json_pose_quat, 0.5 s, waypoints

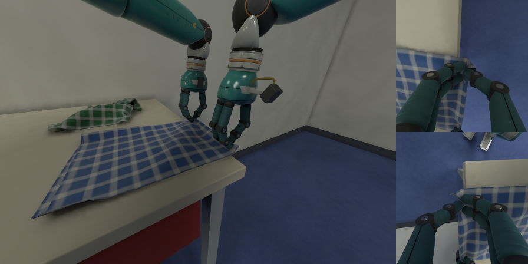R 461 -72 823, -5 9 -99, -50 86 10, 0, tips 0 -7 143, 12 7 145, -12 7 145. L 627 22 822, -3 10 -99, 49 -86 -11, 0, tips 0 11 146, 12 -3 147, -12 -4 147. Base. Head 0 26. Camera 192 0 975, 90 0 -44, 0 -100 0
{"right": {"position": [0.461, -0.072, 0.823], "rotation": [0.011, 0.259, -0.965, -0.051], "gripper": 0.000, "thumb": [0.000, -0.007, 0.143], "index": [0.012, 0.007, 0.145], "middle": [-0.012, 0.007, 0.145]}, "left": {"position": [0.627, 0.022, 0.822], "rotation": [0.054, -0.965, -0.255, 0.003], "gripper": 0.000, "thumb": [0.000, 0.011, 0.146], "index": [0.012, -0.003, 0.147], "middle": [-0.012, -0.004, 0.147]}, "base": [0.000, 0.000, 0.000], "head": [0.000, 0.451]}

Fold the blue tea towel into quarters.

{"right": {"position": [0.461, -0.069, 0.830], "rotation": [0.010, 0.259, -0.964, -0.050], "thumb": [0.000, -0.002, 0.141], "index": [0.012, 0.004, 0.144], "middle": [-0.012, 0.004, 0.144]}, "left": {"position": [0.628, 0.021, 0.822], "rotation": [0.053, -0.965, -0.255, 0.001], "thumb": [0.000, -0.001, 0.141], "index": [0.012, 0.006, 0.143], "middle": [-0.012, 0.004, 0.143]}}
